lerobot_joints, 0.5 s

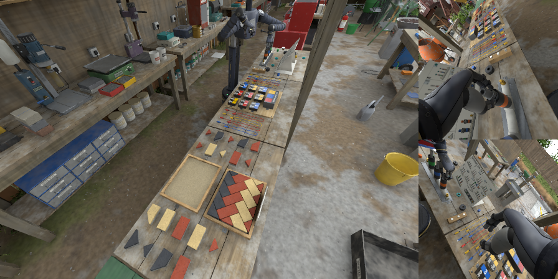R joints 14 80 33 97 109 -107 -29, 371 -480 423, 0 1 -100, 71 71 0, 27, tips 15 26 124, 23 68 126, 7 68 125, -10 40 66, -21 39 59. L joints 63 36 -80 133 47 -69 39, 361 -9 166, 0 -3 -100, -53 85 -3, 21, tips 15 -30 124, 24 -66 125, 6 -65 125, -10 -43 56, -22 -42 50. Torso joints 732. Base. Camera 1362 -2132 959, -49 49 -72, 75 66 -5
{"right_j1.pos": 14.2, "right_j2.pos": 79.9, "right_j3.pos": 33.0, "right_j4.pos": 96.6, "right_j5.pos": 108.7, "right_j6.pos": -107.3, "right_j7.pos": -28.6, "right_grip.pos": 28, "right_thumb_x.pos": 15.4, "right_thumb_y.pos": 25.8, "right_thumb_z.pos": 124.4, "right_index_x.pos": 23.4, "right_index_y.pos": 67.7, "right_index_z.pos": 125.5, "right_middle_x.pos": 6.7, "right_middle_y.pos": 68.1, "right_middle_z.pos": 125.2, "right_ring_x.pos": -10.1, "right_ring_y.pos": 39.9, "right_ring_z.pos": 65.6, "right_little_x.pos": -21.4, "right_little_y.pos": 39.0, "right_little_z.pos": 59.4, "left_j1.pos": 63.0, "left_j2.pos": 35.6, "left_j3.pos": -79.7, "left_j4.pos": 133.5, "left_j5.pos": 47.3, "left_j6.pos": -68.9, "left_j7.pos": 38.8, "left_grip.pos": 22, "left_thumb_x.pos": 15.0, "left_thumb_y.pos": -29.6, "left_thumb_z.pos": 124.3, "left_index_x.pos": 24.3, "left_index_y.pos": -65.9, "left_index_z.pos": 125.4, "left_middle_x.pos": 6.2, "left_middle_y.pos": -65.0, "left_middle_z.pos": 125.2, "left_ring_x.pos": -10.0, "left_ring_y.pos": -43.4, "left_ring_z.pos": 55.6, "left_little_x.pos": -21.9, "left_little_y.pos": -41.9, "left_little_z.pos": 50.5, "t1.pos": 731.7, "forward.pos": 0.0, "left.pos": 0.0, "turn_left.pos": 0.0}

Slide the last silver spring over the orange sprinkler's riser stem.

{"right_j1.pos": 14.2, "right_j2.pos": 79.9, "right_j3.pos": 33.0, "right_j4.pos": 96.6, "right_j5.pos": 108.7, "right_j6.pos": -107.3, "right_j7.pos": -28.6, "right_grip.pos": 29, "right_thumb_x.pos": 15.3, "right_thumb_y.pos": 25.9, "right_thumb_z.pos": 124.4, "right_index_x.pos": 23.3, "right_index_y.pos": 67.7, "right_index_z.pos": 125.6, "right_middle_x.pos": 6.7, "right_middle_y.pos": 68.1, "right_middle_z.pos": 125.2, "right_ring_x.pos": -10.1, "right_ring_y.pos": 39.9, "right_ring_z.pos": 65.2, "right_little_x.pos": -21.1, "right_little_y.pos": 39.0, "right_little_z.pos": 59.4, "left_j1.pos": 63.0, "left_j2.pos": 35.5, "left_j3.pos": -79.7, "left_j4.pos": 133.5, "left_j5.pos": 47.3, "left_j6.pos": -68.9, "left_j7.pos": 38.8, "left_grip.pos": 35, "left_thumb_x.pos": 14.8, "left_thumb_y.pos": -22.9, "left_thumb_z.pos": 124.5, "left_index_x.pos": 24.5, "left_index_y.pos": -71.4, "left_index_z.pos": 125.6, "left_middle_x.pos": 6.2, "left_middle_y.pos": -70.5, "left_middle_z.pos": 125.4, "left_ring_x.pos": -10.0, "left_ring_y.pos": -42.4, "left_ring_z.pos": 57.1, "left_little_x.pos": -21.4, "left_little_y.pos": -39.9, "left_little_z.pos": 52.5, "t1.pos": 731.7, "forward.pos": 0.0, "left.pos": 0.0, "turn_left.pos": 0.0}
